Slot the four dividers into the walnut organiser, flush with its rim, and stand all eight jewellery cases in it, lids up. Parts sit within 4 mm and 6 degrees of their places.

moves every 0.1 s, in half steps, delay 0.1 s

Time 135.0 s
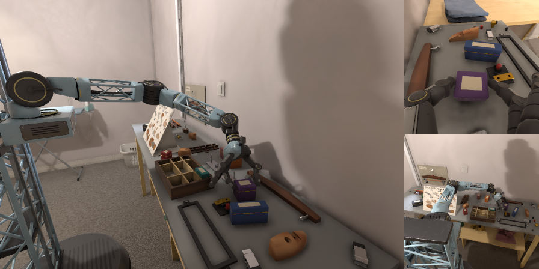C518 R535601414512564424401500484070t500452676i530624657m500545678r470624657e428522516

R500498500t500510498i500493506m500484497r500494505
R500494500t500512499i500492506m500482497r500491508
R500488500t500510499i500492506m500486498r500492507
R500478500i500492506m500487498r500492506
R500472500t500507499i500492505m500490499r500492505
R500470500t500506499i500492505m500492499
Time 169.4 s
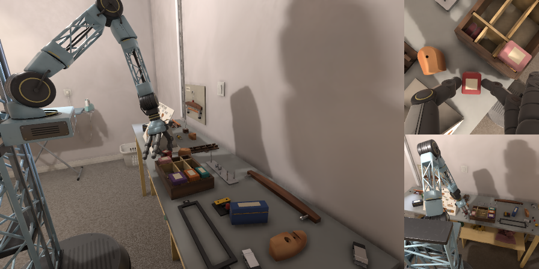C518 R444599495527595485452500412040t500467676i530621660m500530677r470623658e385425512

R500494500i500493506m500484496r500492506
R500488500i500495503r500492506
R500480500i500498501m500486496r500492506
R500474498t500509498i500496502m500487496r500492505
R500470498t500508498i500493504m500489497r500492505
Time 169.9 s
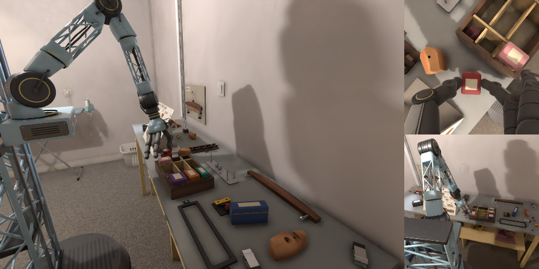C518 R444596495527595485452500412038t500468675i530609669m500529678r470611668e385421507

R500472500t500507498i500492504m500490497r500492505
R500484500t500507499i500493504m500490498r500492504
Rt500506499i500493503m500491498
Ri500494503r500496502
Ri500495502r500495502
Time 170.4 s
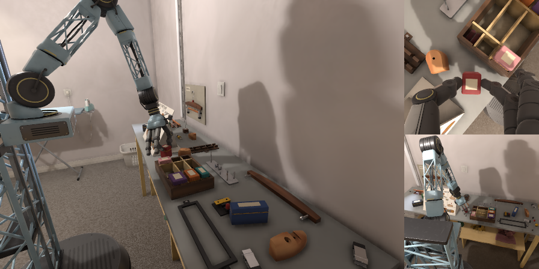C518 R444592495527595485452500412039t500468676i530598675m500530678r470599674e385417502

R500498500500498500500t500505499m500492498
R502490498502492500500i500499500m500493498r500498501
R503480495504484499500t500504499i500502499r500502499
R505472489506476499500i500504498m500494498r500503498
R505470489508474500500i500504498r500504498
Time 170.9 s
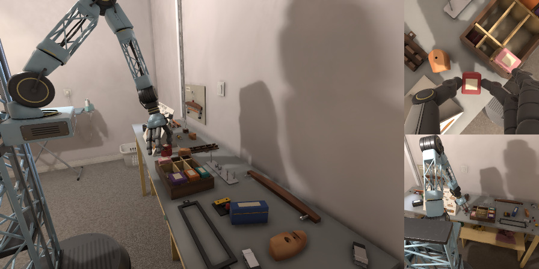C518 R444589494529595489459502409039t500468676i530596675m500530678r470596675e383414498

R509470486508474500500m500493498
R511472486506474501500t500505499i500501500m500491498r500501500
R509478488506478501500t500506499i500498501m500490498r500497501
R509484486504484501500i500497502r500496502
R506490491502486502500i500497502
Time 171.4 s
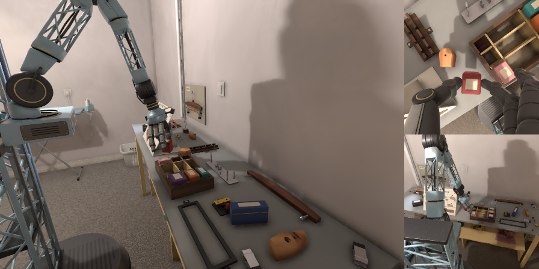C518 R447582491529596502481507402039t500468676i530598675m500529678r470598675e384408484

R508490492502488502500i500497501m500492498r500498501e524490428
R511488488503488503500t500505499i500499500m500493499r500500501
R508490492503486503500t500504499i500503498m500494499r500503498
R508490492502486500500t500503499i500507497m500495499r500506497
R508492490502488500500i500509495m500496499r500508495
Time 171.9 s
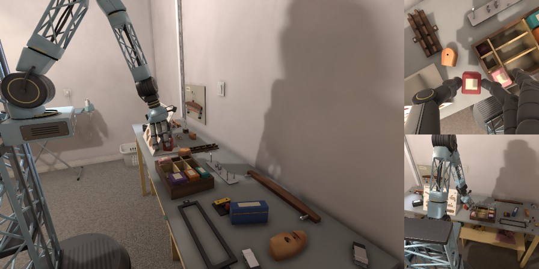C518 R449579489527596506493508401039t500468676i530597675m500530678r470597675e389406466

R506492493503488503500t500502499i500510494m500497499r500510494
R509492488502486502500i500510494r500510494e520502427
R514494483502484502500i500509495m500496499r500508495e520504431
R513498487502484502500t500504499i500504498m500493498r500504498e521510433
R514500485500484502500t500506499i500496503m500490497r500496503e519512435
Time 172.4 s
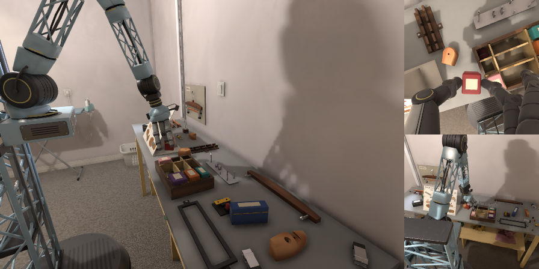C518 R451577486525596510505509401040t500467676i530612667m500530678r470611667e394406449

R514498483500484502500i500492505r500492505e518512438
R514496485500484502500i500492505r500492505e515512442
R516498485499486504500i500492504r500492504e514512446
R518500482497482503500i500493504r500493504e516516446
R527506471493472503500i500494503m500492498r500494503e524524438
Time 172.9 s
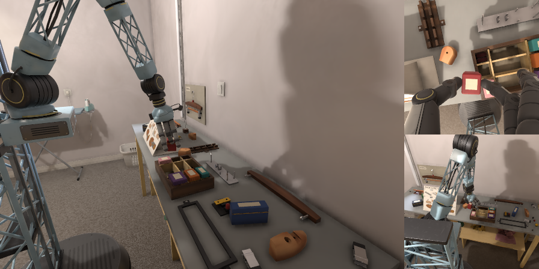C518 R455577482521597512520508402039t500468676i530602673m500530678r470601673e398410434

R535510463489466504500e531532435
R530512468489472504500t500505499
R521508478491482502500
R510504490494490501500m500493498r500501500
R505502495496496499500i500501499r500501499
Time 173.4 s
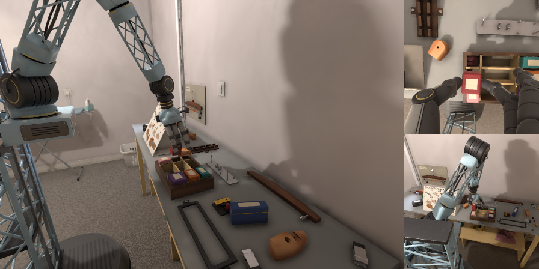C518 R462579475516598508542501409039t500468676i530598675m500530678r470597675e404416423

hold
hold
hold
hold
R498506500500498502500
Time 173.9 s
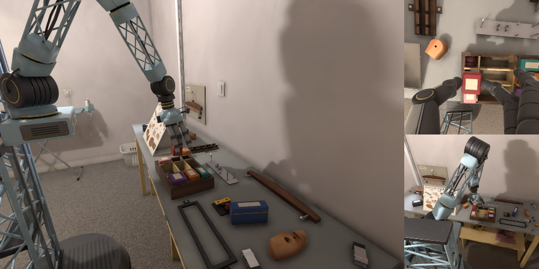C518 R463579474516598508543500410039t500468676i530598674m500530678r470598674e404416424

R496512501499498504500
R498520500
R498526500
R498526502
R500518502
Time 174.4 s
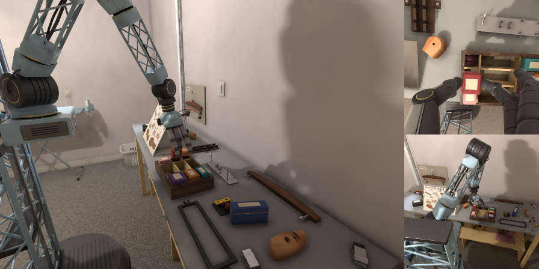C518 R462584474514599507544501410039t500468676i530598674m500530678r470598674e408419425

R504510501
R506506501
R502510500501500496500
R496512499502500492500
R492512498502500492500
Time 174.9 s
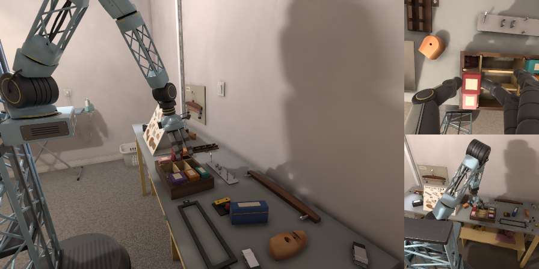C518 R463588474516598508544500410039t500468676i530598674m500530678r470598674e409419429

R494510499504500493500
R497508497503500495500e495494530
R494510499501500494500e497494542
R494512499501500494500e495492567
R496508499503500495500e491490584
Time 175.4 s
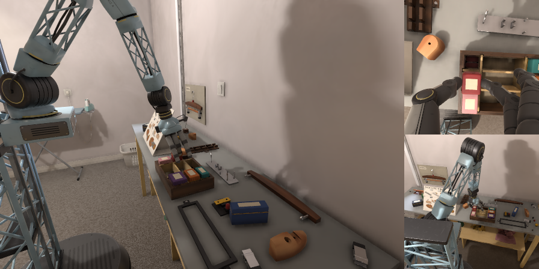C518 R461591474522597510544500410039t500468676i530598674m500530678r470598674e408417441

R496506499e489492586
R494508499
R498510500500500498500e494504583
R498512500e498508575
R500512500e499510559
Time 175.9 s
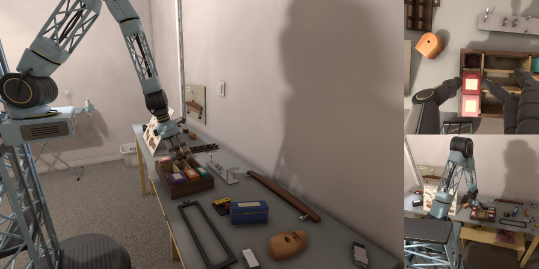C518 R461593474524596512544501410039t500468676i530598674m500530678r470598674e407417461

R500512498500502498500e503512544
R500514500i500499501m500492498r500499501e505512532
R500510500498500498500e503510521
Re502504511
Re500500502
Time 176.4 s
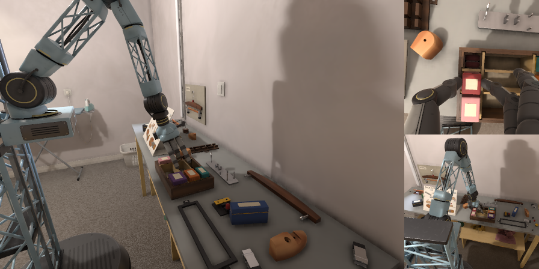C518 R461596474526596512543500410039t500468676i530598675m500530678r470598675e408420469

Re500502500
Re500502498
Re500500498
R500500500e502500498
R500500500m500493498
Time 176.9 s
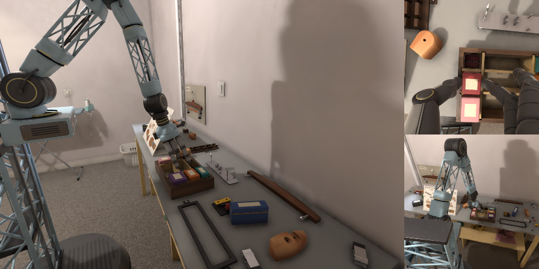C518 R461596473526596512543499410039t500468676i530598675m500530678r470598675e408420469

Rt500502499m500497499
R500498500t500499500m500501500
hold
R500498500t500499500
Rt500499500m500501500
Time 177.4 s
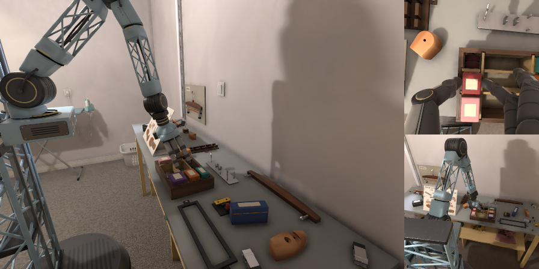C518 R461596473526596512543499410042t500466676i530598675m500531678r470597675e408419468

Rt500498500m500502500
Rt500497500m500503500
Rm500502500
R500498500i500510495r500510494
R500486500i500517490r500517490
R498468500i500516490m500501500r500519488
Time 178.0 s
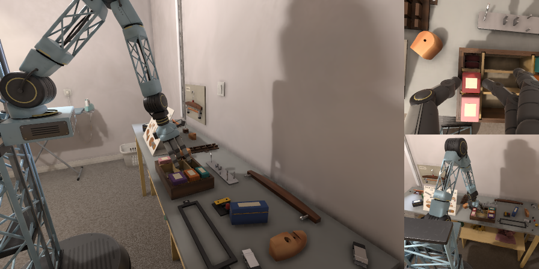C518 R461596474526596512543500410047t500464676i530603672m500534678r470602672e407418467

R496454501502494498500t500496500i500514490m500504500r500516489
R493450505505484497500t500492500i500511491m500508500r500511492
R483452513510474494500t500490500i500508493m500510500r500507495e465466429
R469452520514464493500t500490500i500505496m500509500r500503497e458468452
R447448533516454493500i500503498m500506500r500501499e451464464
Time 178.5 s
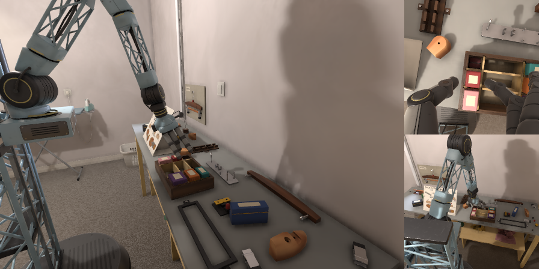C518 R458583476527594520556502417063t500456676i530622659m500543678r470624658e397409451

R426444545515446495500r500502498e444462473
R414448555513444499500r500504496
R406454563512444503500
R403462568509444504500
R401466568505446505500r500504496
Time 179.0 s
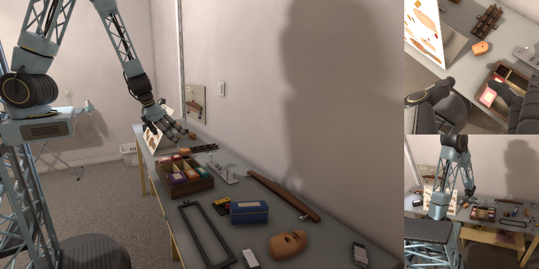C518 R437569490514590541589507454072t500451676i530624658m500547678r470622660e382400449

R402472572501448506500
R402476579496450507500
R408480580492452508500
R413484579490454508500
R416486582487454505500e475496537
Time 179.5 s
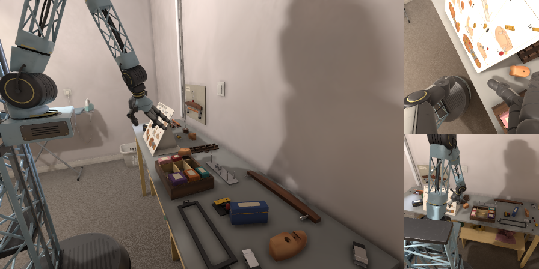C518 R411562510491591539599511498073t500451676i530624658m500547678r470622660e370395459

R417490588483454502500e487500530
R418492590482456500500e496504534
R427494590480458498500e505508542
R431498589479460495500e511514550
R437500590477464493500e515520561
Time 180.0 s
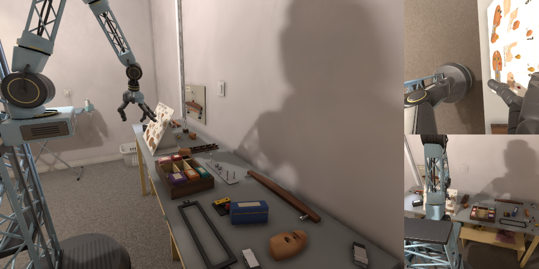C518 R389560533479596516592514536073t500451676i530624658m500547678r470622660e369397470

R438504593475466490500e519528570
R443506600477466485500e523536581
R448510605476466480500e529546592
R457510601478470481500e530552595
R467514593482476480500e527556590
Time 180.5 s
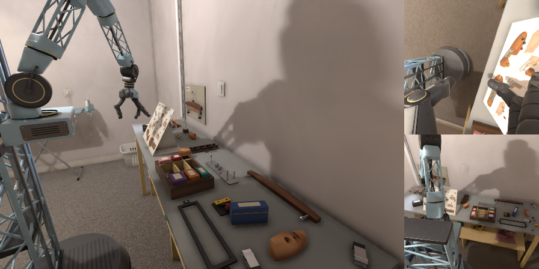C518 R373562559491599488578515561073t500451676i530624658m500547678r470622660e376408493

R473514584486478480500e517554588
R477516585486480479500e494552593
R480518588489480477500e474552597
R483520593489482477500
R494526601489482475500
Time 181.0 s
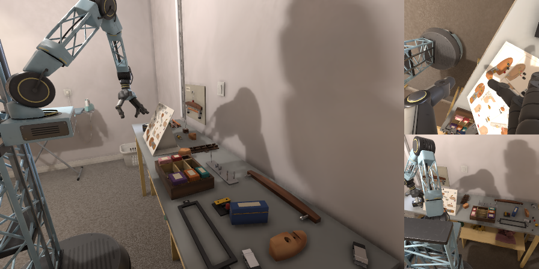C518 R367566582513596475568510573073t500451676i530624658m500547678r470622660e374423518

R501534615492482474500
R507540623494484474500
R516540622495486476500
R529544619498488481500e469602585
R537548619499492485500
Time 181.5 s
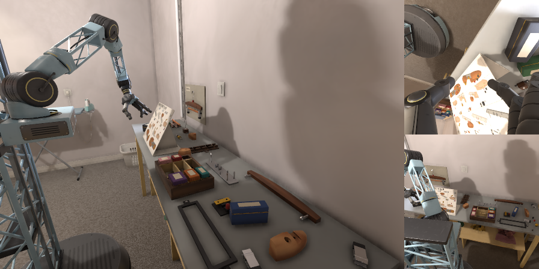C518 R369575614537588471558503581073t500451676i530624658m500547678r470622660e363447545

R543550610
R543546600
R539540582
R535532563
R524522540
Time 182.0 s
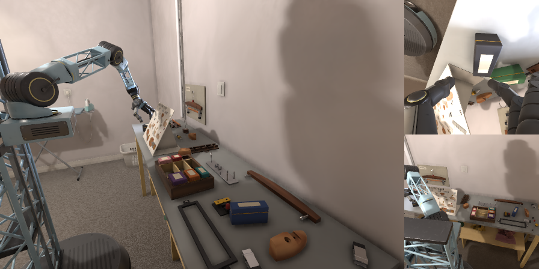C518 R379587640541586470557501582073t500451676i530624658m500547678r470622660e359475559

R516512522
R510504510
R505500503
hold
hold
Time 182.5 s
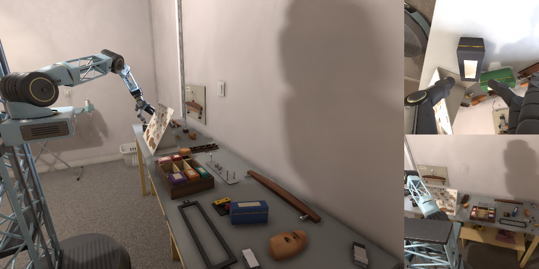C518 R381590645541587471556500583073t500451676i530624658m500547678r470622660e358479561

hold
hold
R498512498
R495524497500498500500
R493534496e505518503
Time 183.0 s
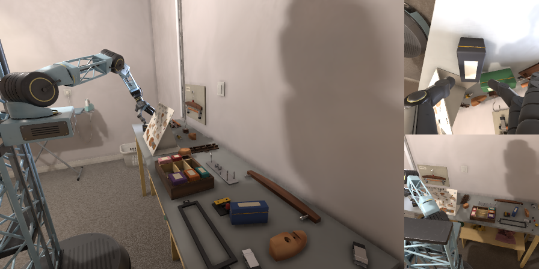C518 R381592645541587472556500583073t500451676i530624658m500547678r470622660e358480561

R495536497t500502500m500498500r500503497
R498534498t500505500m500495500
R500526500
Rt500505500m500495500
Rt500505500m500495500
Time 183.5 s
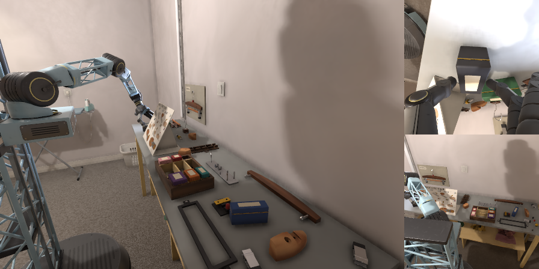C518 R380600644542586472556500583064t500455676i530624658m500542678r470621660e358485562

Rt500505500
R500500500t500503500m500496500r500503497
Rt500506499i500498502m500490498r500501499
Rt500510498i500494505m500484497r500497502
R500494498t500512497i500490508m500483496r500494505
R500488498t500511498m500485497r500494505
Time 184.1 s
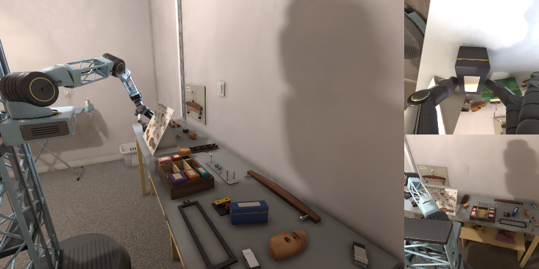C518 R380600644541587472556500583054t500459676i530620661m500537678r470616664e358484562

R500478500t500509499i500492506m500488498r500495503
R500472500t500507499i500492505m500490498r500496503
R500468500t500506499i500492505m500492498r500496502
R500470498t500504500i500493504m500493499r500496502
R500482498i500495503m500494499r500499500
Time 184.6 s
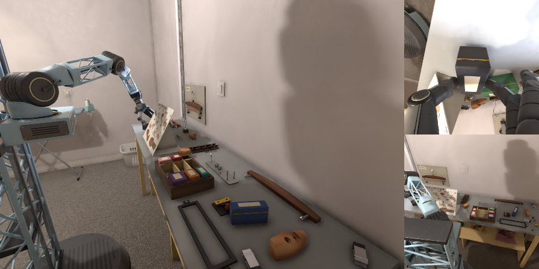C518 R380593644542587472556500583055t500460676i530607670m500538678r470608670e358480561

Rr500498501
Rt500504499i500499500
Ri500502498m500495499r500499500
R498496500t500503499i500504497r500502499
R493482494i500505497r500504498
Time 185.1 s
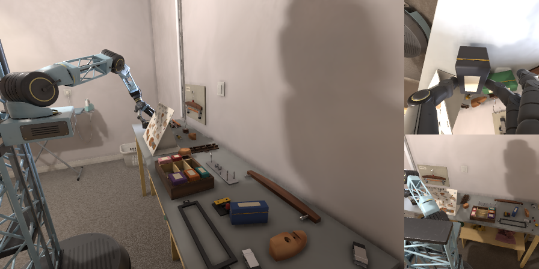C518 R380592644542587472556500583055t500459676i530605671m500538678r470606671e358479561

R487466487500502500500t500504499m500494499r500503498
R482454482502504500500t500506499i500500501m500492499r500499500
R479454477i500496503r500497502
R476452472500504500500i500493504r500494503
R471450465500506500500t500505499i500496502r500494503e503448478
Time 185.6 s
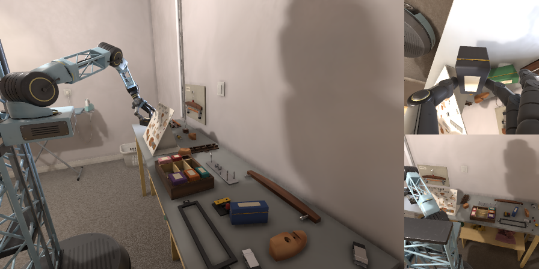C518 R375581639541587472558499582055t500460676i530604672m500538678r470606671e358467557

R463446445500510502500i500498501m500493499r500497502
R458448421500512502500t500504500i500501499m500494499r500501499
R460460395500512502500i500503498m500495499r500503498
R471480375500514502500t500503500i500504497r500504497
R489496364500514502500i500505497r500505497e522418437
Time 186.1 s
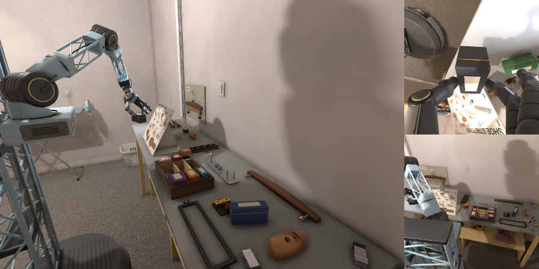C518 R365571616538587469565499576055t500459676i530605671m500538678r470605671e359444544

R502502361500514502500t500503499i500505497m500496499r500506497e527426436
R514504362499512504500t500502499i500506497m500497499r500506497e525432436
R524504364499512504500i500506497r500505497e523438435
R532502366500510502500t500503499m500495499e521442433
R540500366498510502500t500506499i500499501m500491498r500498501e521446433
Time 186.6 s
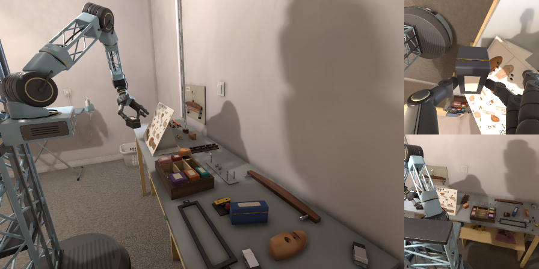C518 R370572579534588467573499569056t500459676i530614666m500538678r470613666e365425526

R546498367498510502500t500508499m500488498r500494504e519450433
R550498370500510502500i500497502r500492505e518452430
R553496373500508502500t500507499i500496503m500490498r500492505e516456430
R557494373500508502500t500506499i500495503m500491498r500492504e513458431
R562494377500508502500t500505499i500497502m500493499e513462433
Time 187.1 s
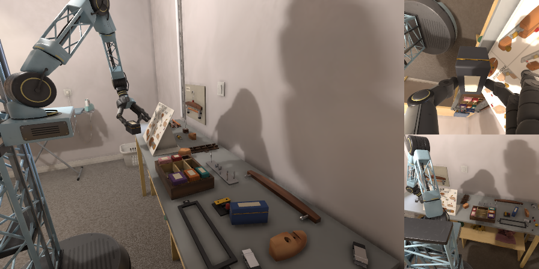C518 R384571545530589464578499563054t500460676i530609669m500537678r470603673e369412507

R564496379498508500500t500504499i500501499m500494499r500498501e512468435
R568496380498506500500i500501499r500503499e512472437
R570496380500506500500t500503500i500502499m500495499r500505497e512474437
R571496383500508500500i500500499r500505497e514478439
R573498385500508500500t500504500i500501499m500494499e517484444
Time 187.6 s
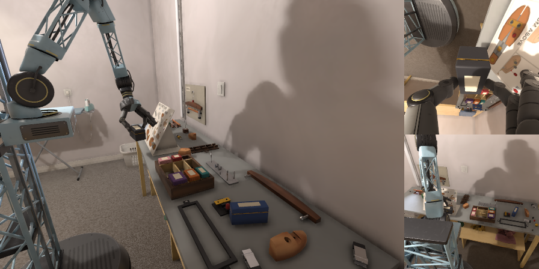C518 R402571512527589463582499558055t500459676i530609669m500538678r470604671e372404490

R576500388500506500500t500505499e518488447
R579502386498506500500t500504499i500497501
R582504389498506500500i500497501
R584506392500508500500i500499500m500495499r500502499
R587508394500508498500i500503499r500503498
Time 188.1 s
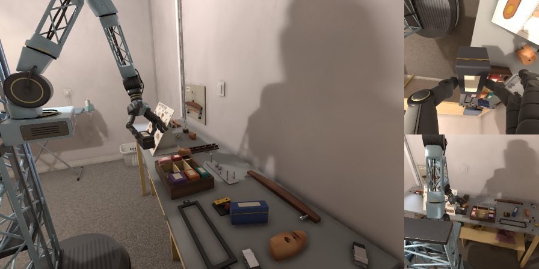C518 R424572482524589461585500552055t500459676i530607670m500538678r470607670e379403476

R589510397500506498500i500503499e542512458
R587514403500506498500m500494499
R586516407500506498500i500499500
R582516418498506500500r500499501
R572516434498506500500i500498501r500498501
